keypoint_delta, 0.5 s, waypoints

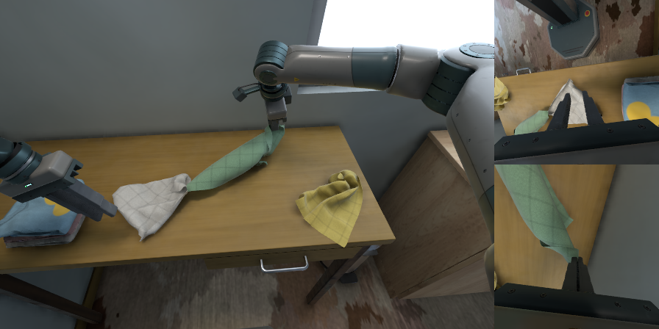R 85 489 587, 12 93 33, -13 -32 94, 2. L -319 477 273, 37 93 3, -92 38 -7, 30. Base. Head -5 49. Camera 1422, 0 75 66, 100 0 0

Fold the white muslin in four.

R508562509504498500503501492 L500500500 B500500500 E500500
